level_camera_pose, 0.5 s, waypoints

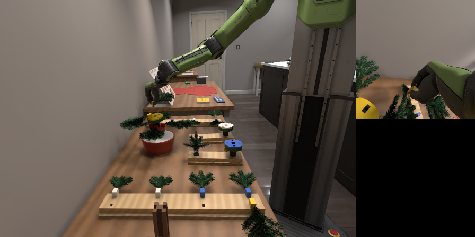R -136 236 972, -3 95 33, -71 -25 66, 9, tips 15 36 124, 23 59 125, 6 59 125, -10 43 56. Base. Camera 1170, -2 32 95, 100 5 0
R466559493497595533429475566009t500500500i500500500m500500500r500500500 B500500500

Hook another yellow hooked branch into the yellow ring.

R475555471516596524435492576000t501518493i499491497m500491496
